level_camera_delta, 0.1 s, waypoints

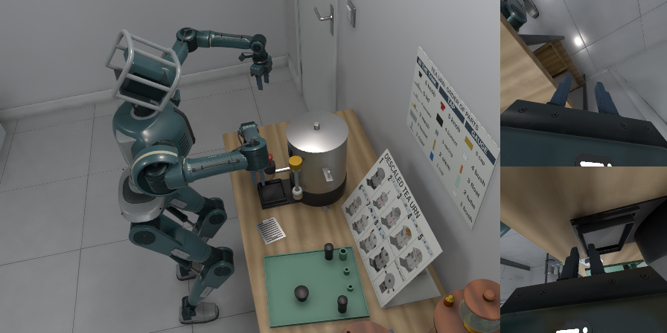R -123 1384 1251, 10 82 -57, 99 0 16, 19. L -88 1300 1771, 1 100 0, 52 -1 85, 44. Base. Camera 1432, -8 71 69, 99 11 0

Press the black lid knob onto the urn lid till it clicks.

R498473508500500500500 L500500500 B500500500
